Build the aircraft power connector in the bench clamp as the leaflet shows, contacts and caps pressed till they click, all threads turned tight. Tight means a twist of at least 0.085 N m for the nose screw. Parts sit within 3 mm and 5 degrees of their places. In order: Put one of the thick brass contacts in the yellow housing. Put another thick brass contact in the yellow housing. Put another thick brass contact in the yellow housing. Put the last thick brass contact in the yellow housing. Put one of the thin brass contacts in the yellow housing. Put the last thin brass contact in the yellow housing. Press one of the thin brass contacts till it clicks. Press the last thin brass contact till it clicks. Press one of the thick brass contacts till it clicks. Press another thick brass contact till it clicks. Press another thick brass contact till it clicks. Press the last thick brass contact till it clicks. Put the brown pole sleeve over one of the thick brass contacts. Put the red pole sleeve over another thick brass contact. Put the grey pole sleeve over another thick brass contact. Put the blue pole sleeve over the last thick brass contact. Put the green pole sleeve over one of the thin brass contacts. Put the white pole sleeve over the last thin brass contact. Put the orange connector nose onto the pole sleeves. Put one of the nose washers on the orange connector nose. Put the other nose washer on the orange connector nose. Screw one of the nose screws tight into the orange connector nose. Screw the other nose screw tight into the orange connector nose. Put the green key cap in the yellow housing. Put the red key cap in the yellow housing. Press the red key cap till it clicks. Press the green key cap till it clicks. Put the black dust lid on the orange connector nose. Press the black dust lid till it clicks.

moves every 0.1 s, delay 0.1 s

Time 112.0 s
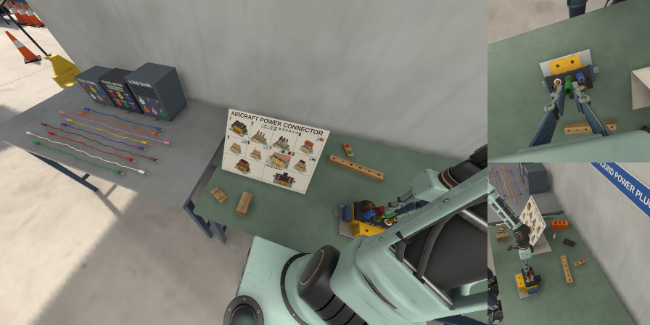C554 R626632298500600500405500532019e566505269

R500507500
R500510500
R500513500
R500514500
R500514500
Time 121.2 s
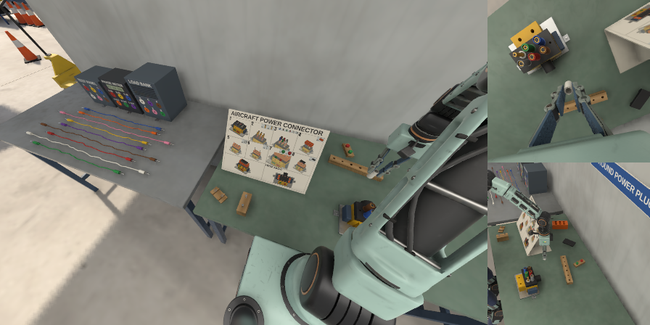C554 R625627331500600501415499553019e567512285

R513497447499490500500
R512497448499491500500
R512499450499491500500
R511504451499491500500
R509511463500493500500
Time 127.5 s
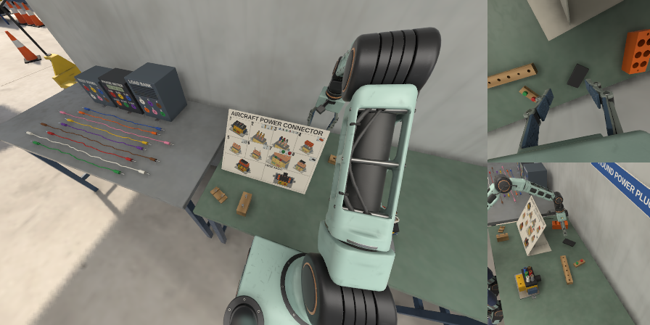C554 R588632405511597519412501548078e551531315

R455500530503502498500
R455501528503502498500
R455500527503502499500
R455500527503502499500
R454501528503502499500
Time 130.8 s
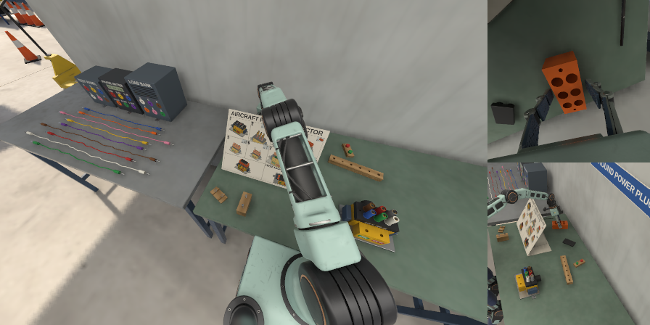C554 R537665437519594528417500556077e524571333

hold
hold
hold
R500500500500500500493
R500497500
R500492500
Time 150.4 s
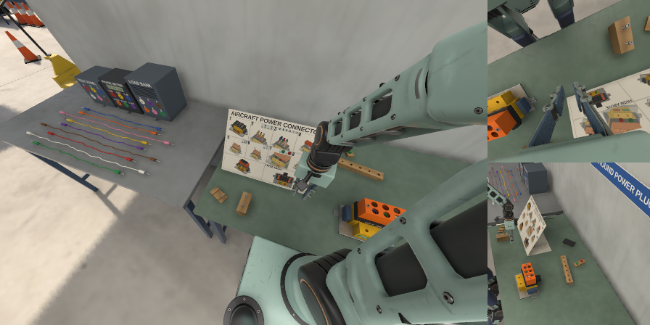C554 R550637316502600499410502544023e542500260

R447507510501504501500
R446507510500504501500
R446507510500503501500
R446507509500503501500
R445507510500504501500e480508518
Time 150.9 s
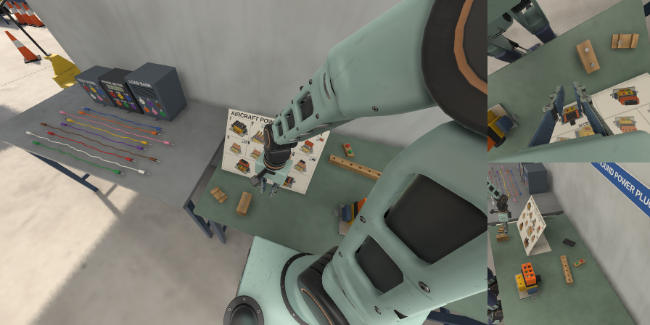C554 R520641320501600500413501549023e532502267

R446507510500504501500
R447507510501503501500
R447509510501503502500
R449512509500503501500
R457519508500503501500
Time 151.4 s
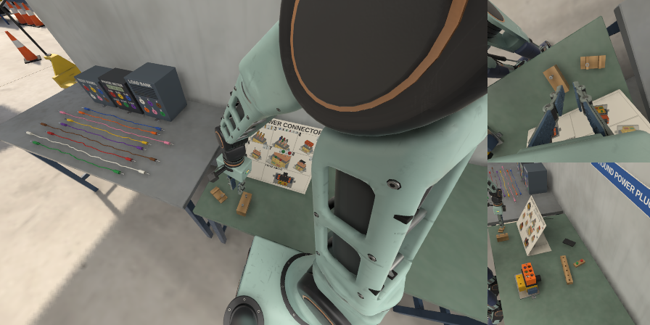C554 R491645325501600500416501555023e519507276

R467527506
R480531504501501501500
R491528502501501501500
R498519501
hold
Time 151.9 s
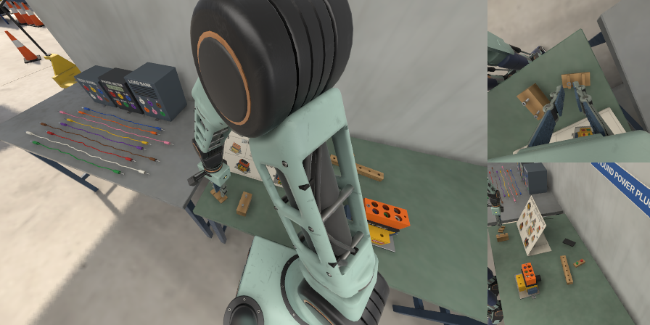C554 R475658327501600500418501557023e505517285

hold
R500500500
hold
R500500500
hold
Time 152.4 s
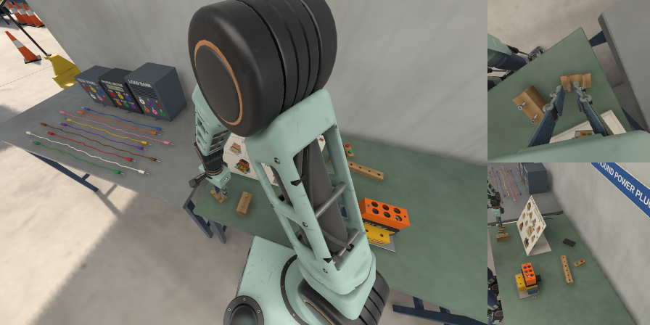C554 R475661327500600500418500557023e504518286

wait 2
R501504501500504500500
R501507501500508500500
R501510501499510500500
R501511501499511500500
R501511501500507500500
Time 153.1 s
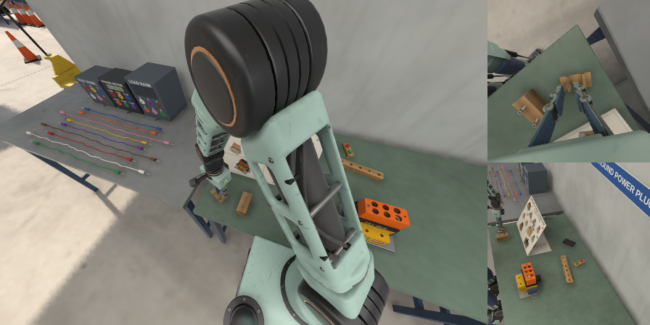C554 R475663327500600500424500565023e503519288

R500509500
R500505499
hold
R500500500
hold
R500500500500500500486
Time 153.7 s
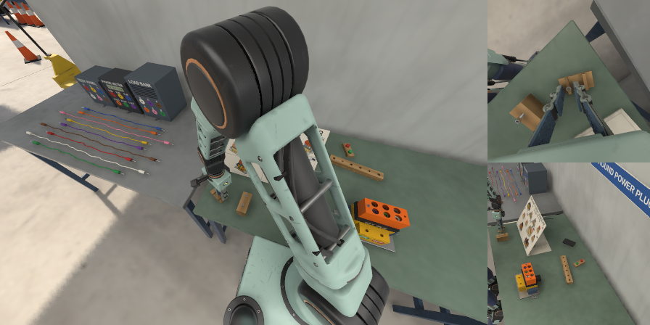C554 R476667327500600500428500569023e501522289

hold
hold
hold
hold
R500497500
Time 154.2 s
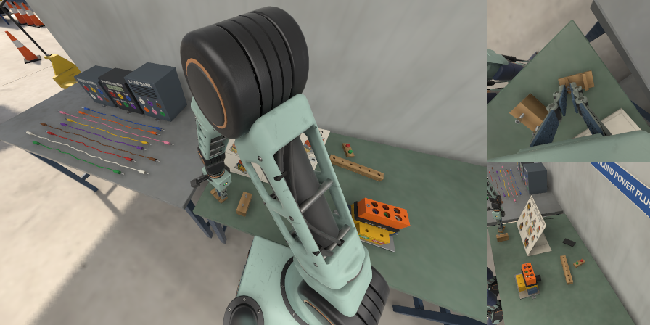C554 R476667327500600500428500570011e501522289

R500492500
R501479500
R503467500
R512458499
R523457499500499500500
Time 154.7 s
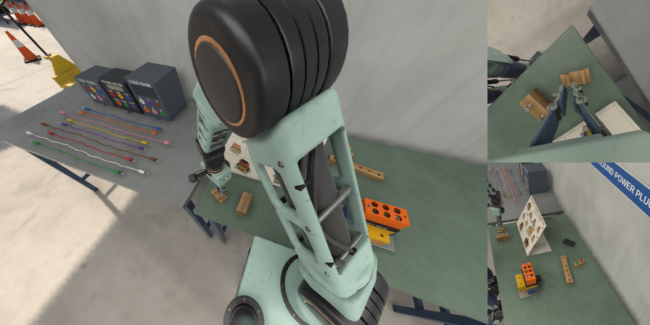C554 R477656327500600500428500570011e505517285

R535465498500497500500
R546477498499496499500
R552488498499496499500
R553493497500496500500
R554495496500496500500
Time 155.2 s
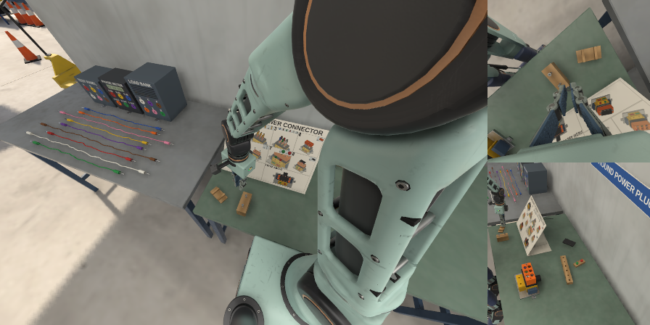C554 R499642327500600500424500565011e522506275

R554495496500496499500
R554496496500496499500
R553496496500496499500
R554495495499496499500
R553495494499496499500
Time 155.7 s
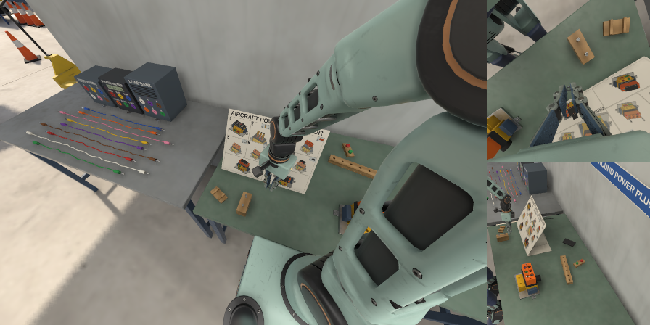C554 R529639325499600500419499559011e535502269

R553495494500496500500
R553495493500496500500
R552495492500496499500
R552496492500496499500
R552496491500496499500
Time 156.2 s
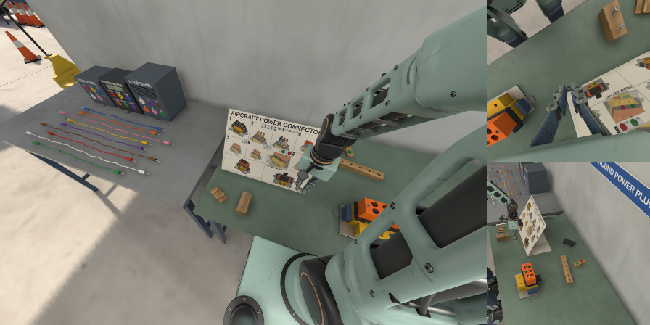C554 R558636321499600500415499553011e543501264

R553495490500495499500
R553495489500495499500
R553495488500496499500
R552496487500496499500
R552495485500496499500
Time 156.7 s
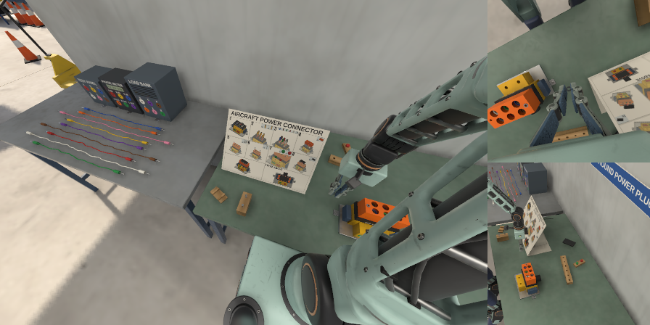C554 R587634315499600500411499546011e548501265

R551495484500496499500
R551495483500496499500e513504514
R551496483500496499500e515506516
R551496483500496499500
R551495482500496499500
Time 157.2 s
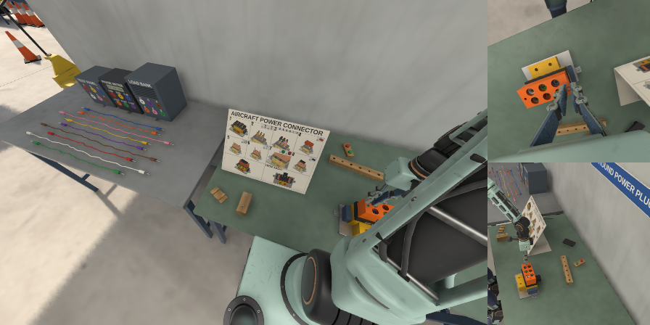C554 R614631306499600500408499539011e556504272

R551496482500496499500
R548501484500496499500
R542507486500496499500
R527513491
R512517495
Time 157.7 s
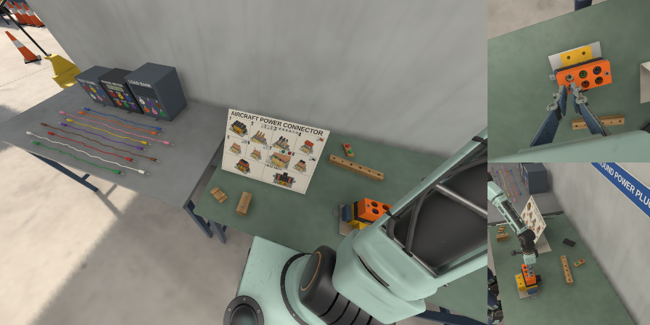C554 R639632297499600500405499532011e570510279

R503512499
hold
hold
hold
hold
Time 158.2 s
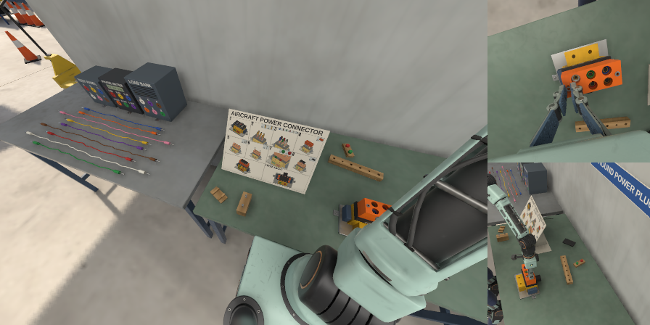C554 R641636297500600500405500532011e574512281

hold
hold
R500503499499500499500
R500505498
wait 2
R500501500
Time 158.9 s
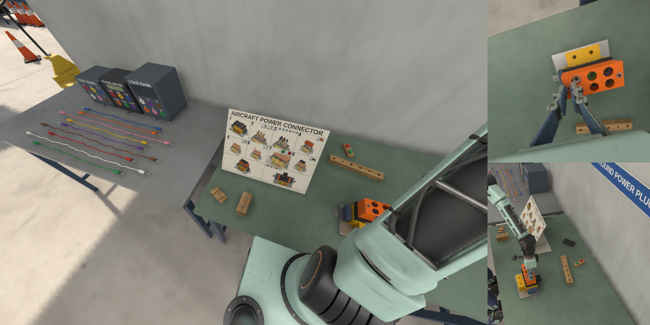C554 R641637296501600500405501532011e574512282

R500503500
hold
hold
R500501500500500500512
hold
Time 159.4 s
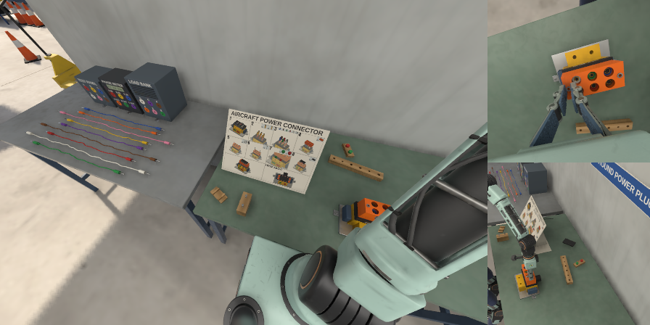C554 R641638297501600500405501532011e574512282

hold
hold
hold
R500499500
R499494501
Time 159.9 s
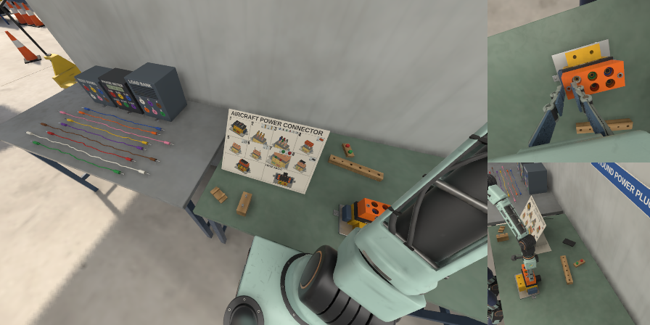C554 R641638296501600500405501532023e574512282

R493483503500499500500
R483476506500498500500
R469483512500496500500
R457496517500495500500
R451503519499494500500
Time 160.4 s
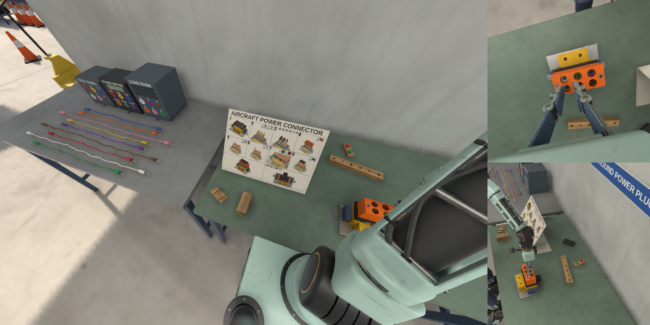C554 R631630300501600500404501528023e566508277

R450504519499494501500
R450505518500494501500
R450505517500495501500
R450504516500495501500
R449504517500494501500
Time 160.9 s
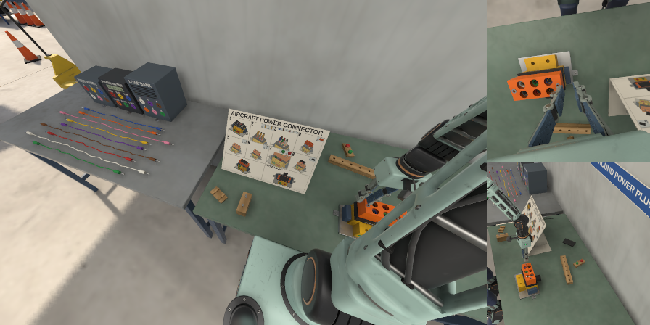C554 R604632310501600500402501518023e554503270

R449505516500494501500
R450505514500494501500
R449505514501494501500
R450504512500495500500
R449504511500495501500
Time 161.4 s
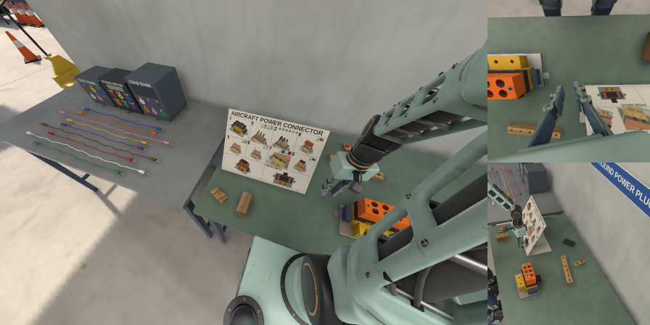C554 R576635318501600500400501507023e548501265

R448505510500494501500
R448505509500494501500
R449504508500494501500
R447504506500494501500
R448505503501495501500
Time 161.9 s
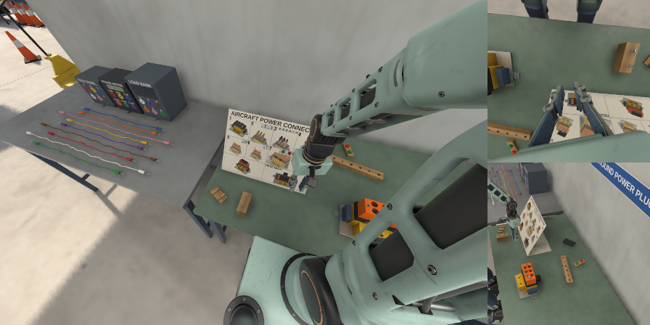C554 R548638322501600499400501496023e542501265

R447505502501495501500
R448504502500494501500
R447504503500494501500e483503509
R448506502500495501500e481504511
R452510501500495501500e481506514
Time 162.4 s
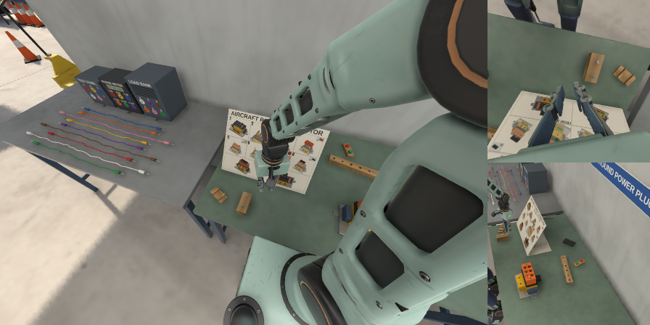C554 R519640323501600500401501486023e535502269

R460515502500495501500e481508517
R474519502
R488519500
R497512500
hold
